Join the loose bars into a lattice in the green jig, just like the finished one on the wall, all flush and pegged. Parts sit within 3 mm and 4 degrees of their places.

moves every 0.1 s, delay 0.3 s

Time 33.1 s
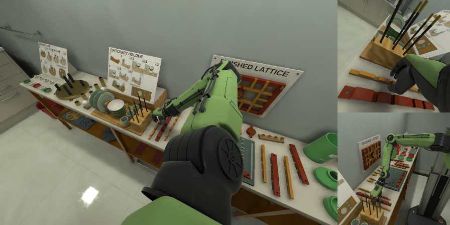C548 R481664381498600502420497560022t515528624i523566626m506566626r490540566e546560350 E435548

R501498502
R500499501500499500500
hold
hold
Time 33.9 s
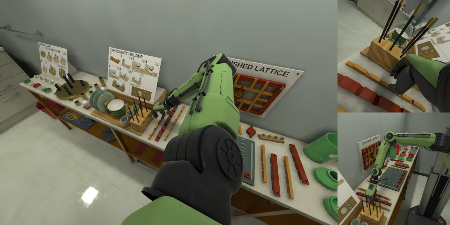C548 R482661387500600500409500542022t515528624i523566626m506566626r490540566e542557352 E435548

hold
R500500499
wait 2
R500500500
R500505500e500505500
R500513500e500514500
R500521500e500520500
R499523500e500523500
R499520500e499520500
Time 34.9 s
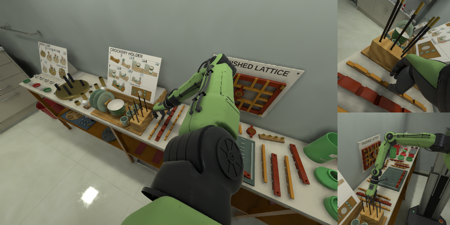C548 R482662387500600500409500542022t515528624i523566626m506566626r490540566e542556352 E435548

R499511500e499511500
hold
hold
hold
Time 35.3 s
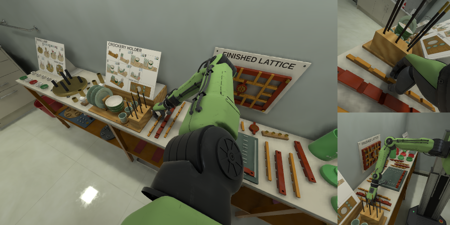C548 R482662386500600500409500542022t515528624i523566626m506566626r490540566e542556352 E435548

hold
Rt500501500i500498500m500498500
Rt500505500i500494500m500494500
hold
Rt500504500i500494499m500494499
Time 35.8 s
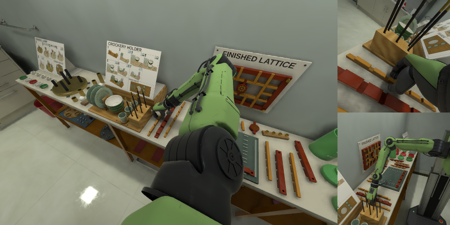C548 R482662387500600500409500542022t515528624i523566626m506566626r490540566e542557352 E435548

Rt500504500i500494499m500494499
Ri500495500m500495500
Rt500499500i500499500m500499500
Rt501508497i499498499m500497498r500500499
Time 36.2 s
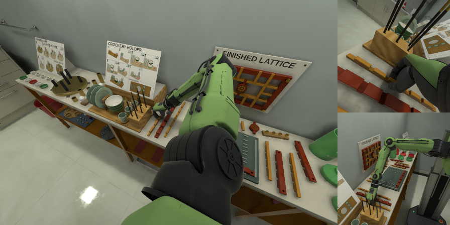C548 R482662387500600500409500542011t515533624i524559625m506559625r490540566e542557352 E435548

Rt502516494i499495497m500494496r500500497
Rt502521493i498492497m499492496
Rt502518494m499491496r500500497
Ri498491497r500500497
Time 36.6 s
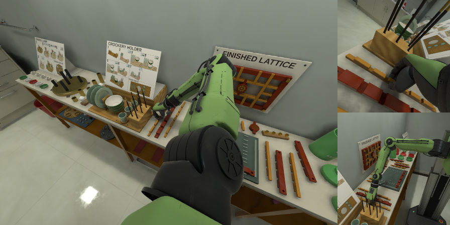C548 R482662387500600500409500542008t515534624i523557625m506557625r490540566e542557352 E435548

Rt501517494
Rr500500497
hold
Rr500499499
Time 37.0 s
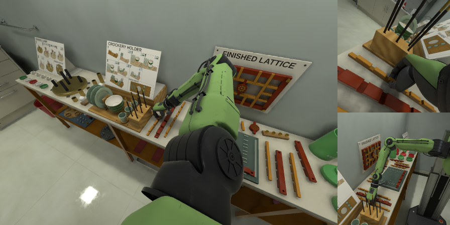C548 R482662387500600500409500542007t516536624i523558625m506557625r490541561e542557352 E435548

Rr500498501
Rr500498502
hold
Rr500498502
hold
Rr500498502
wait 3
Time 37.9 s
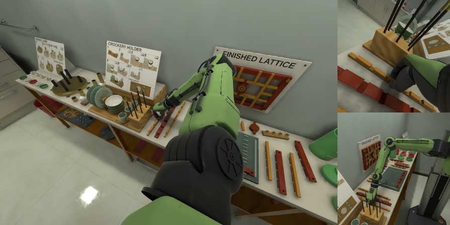C548 R482662387500600500409500542007t515536624i523558625m506557625r490536563e542557352 E435548

R500499500
R500494500e500494500
R500486500e500486500
R500477500e499479500
R500472499e498475501
R501471499e498475501
R502473498e499476501
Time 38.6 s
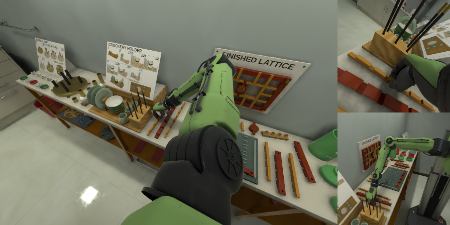C548 R482662387500600500409500542007t515536624i523558625m506557625r490536563e541557352 E435548

R502474498e500477500
R502479498e502479499
R501487498e503487499
hold
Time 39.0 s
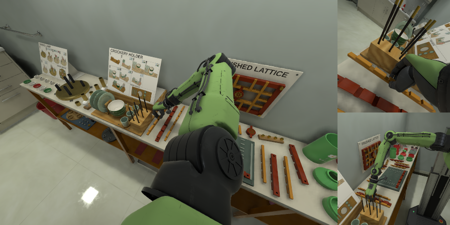C548 R482661387500600499409500542007t515536624i523558625m506557625r490536563e541556352 E435548

hold
hold
hold
R504505495500507500500
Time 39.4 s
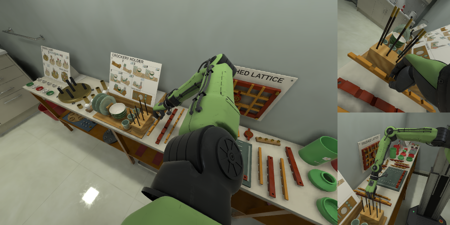C548 R482662387500600500409500542007t515536624i523558625m506557625r490536563e542557352 E435548

R508511489500515500500
R513516483501523501500
R515516480501527501500
R517514478501529501500
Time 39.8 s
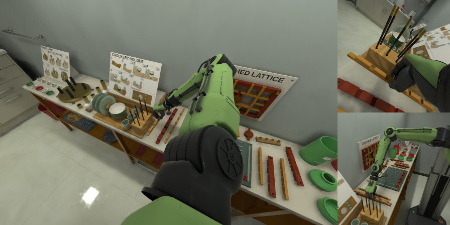C548 R482662386500600500411500545007t515536624i523558625m506557625r490536563e542557351 E435548

R519510477501530500500
R521508475501530500500
R525505474500530500500
R530503473500530500500
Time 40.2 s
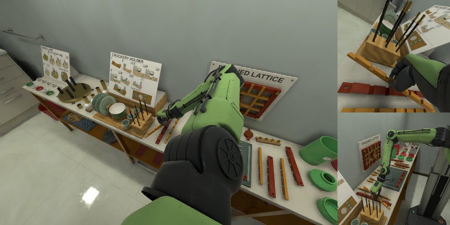C548 R488669378499600501433498574007t515536624i523558625m506557625r490536563e551565347 E435548

R534502473501529499500
R539501472501529499500
R542500471502529499500
R543499470503530499500
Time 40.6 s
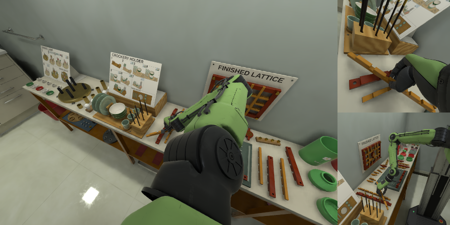C548 R499672368499600502471498596007t515536624i523558625m506557625r490536563e558571341 E435548

R541499471503529499500
R533498476503523499500
R523499482502516499500
R511499490501508499500
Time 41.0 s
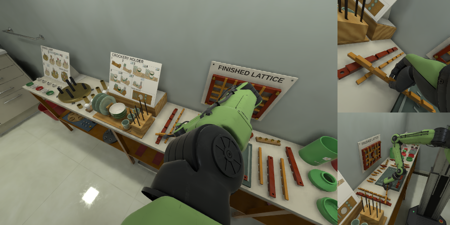C548 R515672356501600505514495599007t515536624i523558625m506557625r490536563e565574334 E435548

R504500497
hold
hold
B499500500
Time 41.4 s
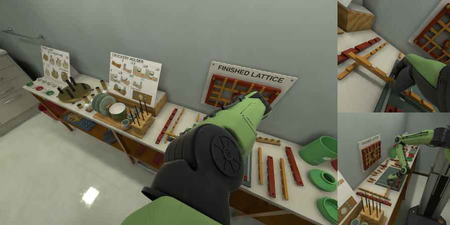C548 R526671349503600508538491592007t515536624i523558625m506557625r490536563e571578328 E435548

B492500500
B478500500
B463500500
B451500501
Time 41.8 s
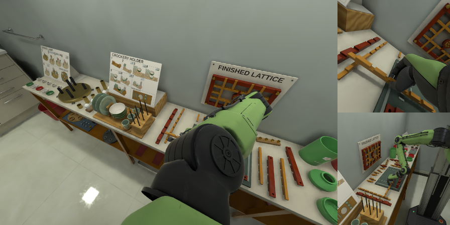C548 R526671349503600508538491592007t515536624i523558625m506557625r490536563e571578328 E435548

R503499498 B444500501
B441500501
B444500500
B452500501
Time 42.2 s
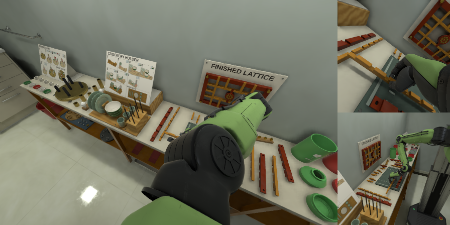C548 R526671349504600508538491592007t515536624i523558625m506557625r490536563e571578328 E435548

B465500501
B480500500
hold
hold
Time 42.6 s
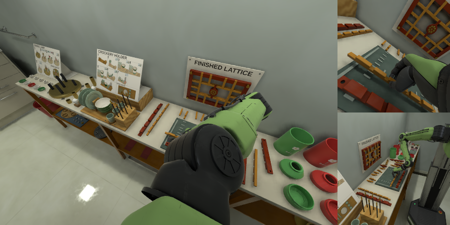C548 R525671349503600508538491592007t515536624i523558625m506557625r490536563e570578328 E435548

hold
hold
hold
hold
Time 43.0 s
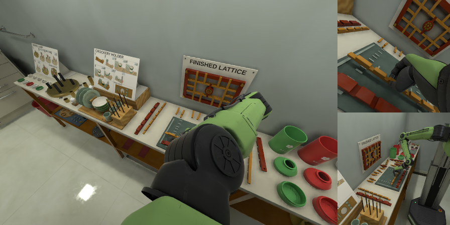C548 R526671349503600508538491592007t515536624i523558625m506557625r490536563e571578328 E435548

hold
hold
R501506498499501499500
R502511497498501499500
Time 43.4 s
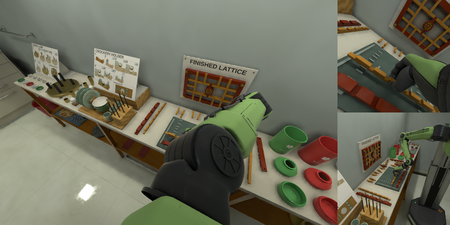C548 R526671349503600508538491592007t515536624i523558625m506557625r490536563e570578328 E435548

R502510498498501500500
R501507500
hold
R500501500500500500500
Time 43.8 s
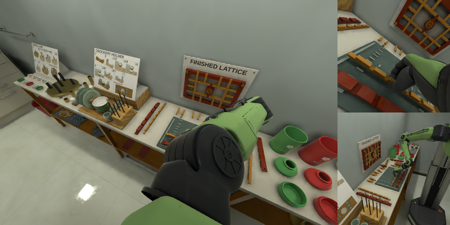C548 R526673348504600506539492592007t515536624i523558625m506557625r490536563e572582325 E435548

hold
hold
hold
hold
hold
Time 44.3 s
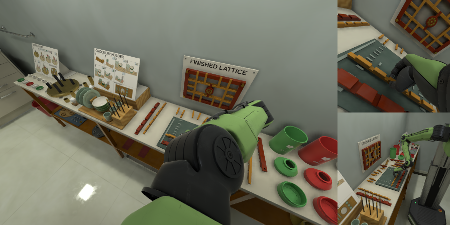C548 R527675348504600505540494592007t515536624i523558625m506557625r490536563e573583323 E435548

hold
hold
R500503500499500500500
R500505500
R500506499
R500505500499500501500
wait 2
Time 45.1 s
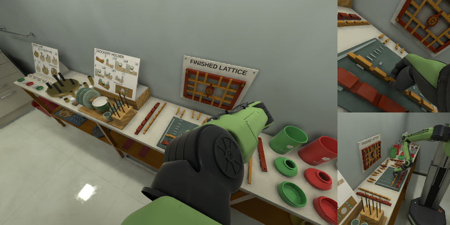C548 R527676348504600505540494592007t515536624i523558625m506557625r490536563e573584322 E435548

hold
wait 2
Rt501509497i499495498m500495498r500499501
Rt500499500i500499500m500499500r500500501
Rt500498500i500502500m500501500r500501500
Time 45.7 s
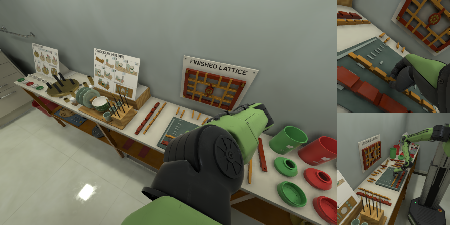C548 R527678348503600504540495592007t515535624i523558625m506557625r490536564e573585322 E435548

Rt500498500i500503500m500503500r500501499
Rt500497500i500504500m500504500
Rt500492500i500508500m500509500r500501501
Rt500490500i500511500m500512500r500502502
Ri501509500r500503502
hold
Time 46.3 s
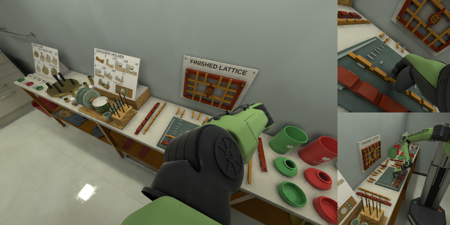C548 R527678348503600504540495592013t515532624i523561625m506560625r490536563e573585322 E435548

hold
Rr500501501
hold
hold
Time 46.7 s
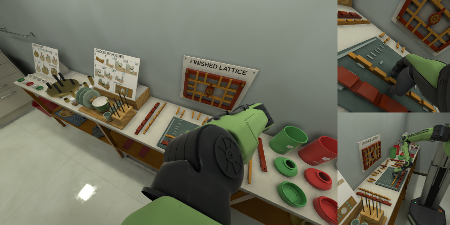C548 R527678348503600504540495592034t515523624i524572625m506572625r490539565e573585321 E435548

hold
R500496499
R500489499502500500500
R500483500503499500500
R500480500503499500500
R494484504503496500500
R484491514502491499500
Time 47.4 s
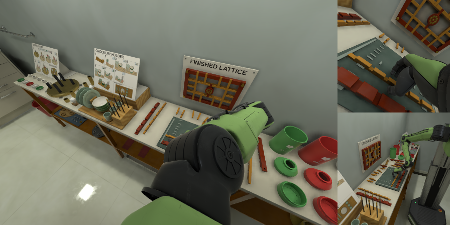C548 R527676348503600505539494592035t515522624i524572625m506572625r490540566e573583323 E435548

R473498526501484497500
R465501539500476495500
R466504548500472495500
R474508552499471495500
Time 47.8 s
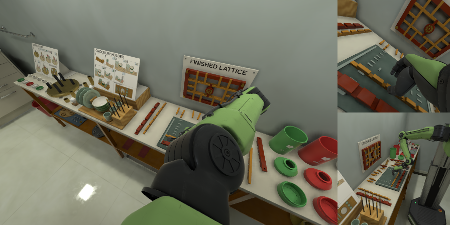C548 R524669351503600509533491594035t515522624i524572625m506572625r490540566e568575332 E435548

R487511553497471495500
R501512552494471495500
R509509548492471494500
R513505541491472493500
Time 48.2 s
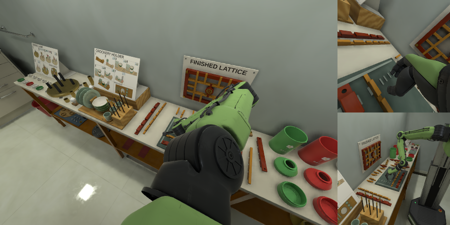C548 R511672369507599510496490599035t515522624i524572625m506572625r490540566e562573338 E435548

R513501530490473494500
R510498518488473496500
R505497504487474500500
R501496492487474504500
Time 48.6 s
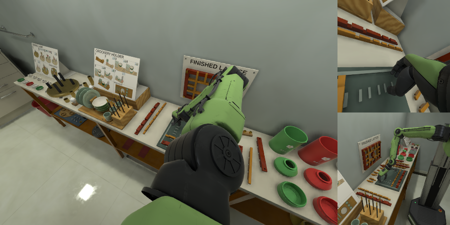C548 R514675388513599503455503589035t515522624i524572625m506572625r490540566e552563346 E435548

R497496483489475509500
R494495476490476513500
R494496476493480513500
R494496482496486511500
